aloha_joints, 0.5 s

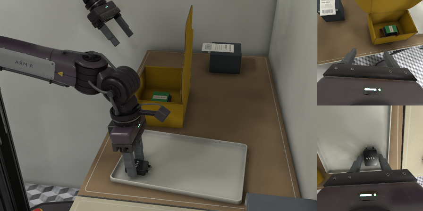R joints -21 -8 8 102 19 -72 -10, 341 -277 21, 11 -4 -99, -33 -94 1, 51. L joints -44 -4 24 129 -56 -35 8, 321 212 158, 58 -33 -74, -50 -87 0, 83. Torso joints 945. Base. Camera 336 -977 593, 7 86 -51, 100 -9 -1
[-0.761, -0.062, 0.427, 2.243, -0.975, -0.603, 0.139, 0.75, -0.375, -0.142, 0.145, 1.788, 0.333, -1.262, -0.178, 0.46, 0.945, 0.000, 0.000, 0.000]

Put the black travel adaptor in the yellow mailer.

[-0.761, -0.062, 0.427, 2.243, -0.975, -0.603, 0.139, 0.75, -0.377, -0.145, 0.147, 1.791, 0.331, -1.256, -0.179, 0.38, 0.945, 0.000, 0.000, 0.000]
